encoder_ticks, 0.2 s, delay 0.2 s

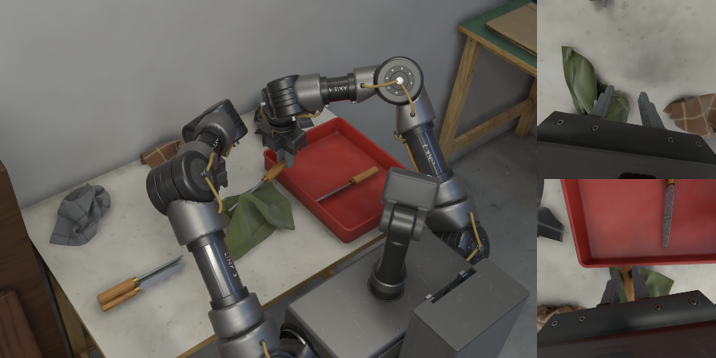R joints 139 7 -127 89 -72 45 62, 534 -158 105, 3 -15 -99, -99 -16 0, 19. L joints 132 0 -123 79 -66 47 75, 555 63 82, 0 0 -100, 100 -2 0, 43. Torso joints 454. Base. Camera -388 659 1212, 56 -46 -69, -61 -79 3
3628,2122,598,3065,1224,2560,2749,19,3553,2053,647,2949,1293,2586,2905,43,454,0,0,2048

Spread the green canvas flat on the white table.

3628,2123,599,3064,1225,2561,2749,10,3547,2030,637,2914,1292,2600,2893,48,454,0,0,2048
